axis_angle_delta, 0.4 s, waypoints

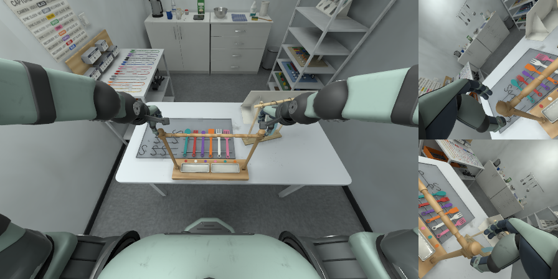R 456 -200 415, 0 -1 -100, 100 7 0, 48, tips 13 9 104, 20 69 105, 6 70 105, -9 34 55. L 458 189 417, 0 0 -100, -100 -8 0, 48, tips 13 -9 104, 20 -69 105, 6 -70 105, -8 -34 55. Base. Head 0 55. Camera 126 0 808, 57 0 -82, 0 -100 0

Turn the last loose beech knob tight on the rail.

right position: 0.1 0.0 1.1; rotation: 0.39 0.64 -0.66 0.1; gripper: 4.8; thumb: 0.0 0.0 0.0; index: 0.0 0.0 0.0; middle: 0.0 0.0 0.0; ring: 0.0 0.0 0.0
left position: 0.1 0.1 1.1; gripper: 4.8; thumb: 0.0 0.0 0.0; index: 0.0 0.0 0.0; middle: 0.0 0.0 0.0; ring: 0.0 0.0 0.0
base: 0.0 0.0 0.0
